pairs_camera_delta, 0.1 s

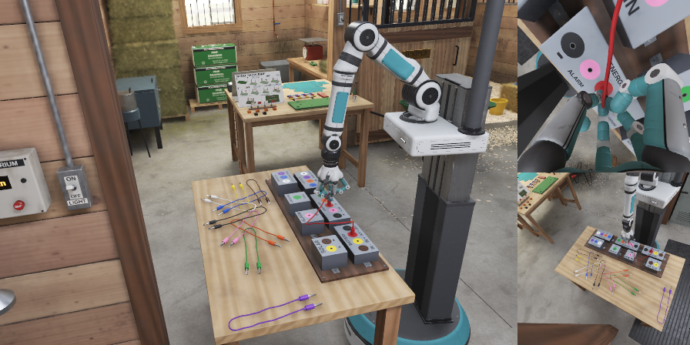R 302 104 1653, 5 91 42, -29 -39 88, 1, tips 0 -9 148, 26 -8 108, 4 8 146, -5 6 146, -26 -9 108. Base. Camera 891, -5 -91 -42

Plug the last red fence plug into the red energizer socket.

position x=+1 y=+8 z=+6 rotation rx=+0.2 ry=+0.1 rz=-0.1 grip=-1 thumb thumb_x=+0 thumb_y=+5 thumb_z=-7 index index_x=+1 index_y=+0 index_z=+0 middle middle_x=-10 middle_y=-14 middle_z=-11 ring ring_x=+12 ring_y=-8 ring_z=-7 little little_x=+0 little_y=+0 little_z=+1
